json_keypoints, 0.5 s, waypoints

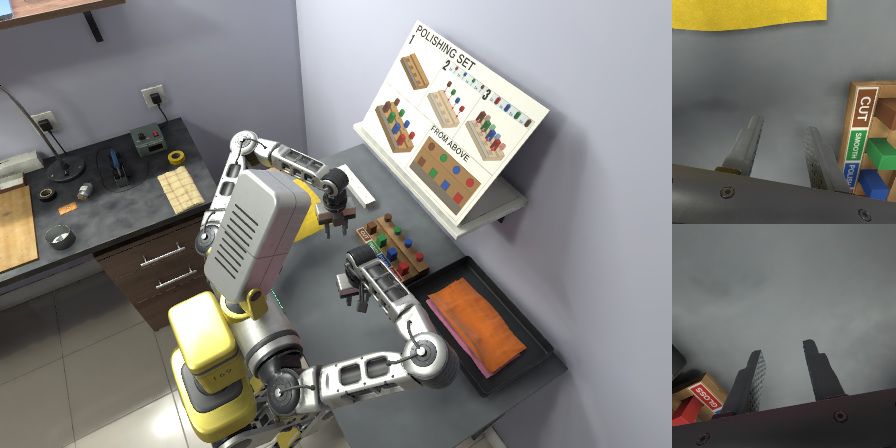R 318 -55 871, 1 5 -100, -96 29 0, 38. L 386 173 871, -2 -5 -100, 96 -29 0, 41. Base. Camera -10 -500 1881, 32 54 -78, 86 -51 -1
{"right": {"points": [316.8, -61.1, 990.8, 346.0, -63.5, 870.8, 290.1, -46.7, 871.1]}, "left": {"points": [388.2, 178.3, 991.1, 415.4, 163.8, 871.1, 356.8, 181.3, 871.3]}, "base": [0.0, 0.0, 0.000]}

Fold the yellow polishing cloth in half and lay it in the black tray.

{"right": {"points": [316.3, -61.2, 991.0, 345.6, -63.5, 871.0, 289.6, -47.1, 871.3]}, "left": {"points": [388.2, 177.6, 991.2, 415.4, 163.0, 871.3, 356.8, 180.6, 871.5]}, "base": [0.0, 0.0, 0.060]}
